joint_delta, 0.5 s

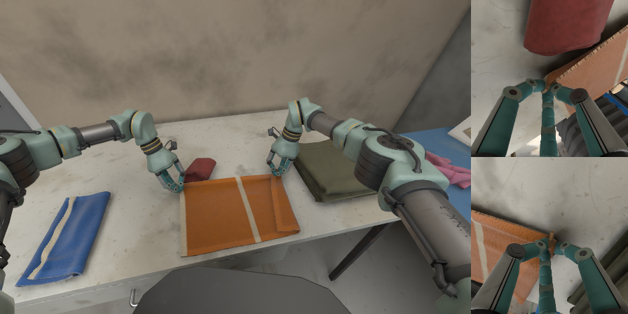R joints 84 9 -96 40 -106 96 -95, 637 -87 809, -9 17 -98, 9 -98 -17, 2, tips 0 -5 146, 0 12 145, -9 -4 146. L joints 84 46 -98 79 -92 90 -65, 516 244 819, -19 -39 -90, 44 -85 28, 0, tips 0 3 148, 10 -9 148, -3 -5 148. Torso joints 304. Base. Head 6 42. Camera 110 10 1346, 74 8 -67, 10 -99 0

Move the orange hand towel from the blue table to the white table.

R497486498469494504596535t500526481i475474472m535489471 L500501500500500500500543t500470477i466523469m532522467 B500500500
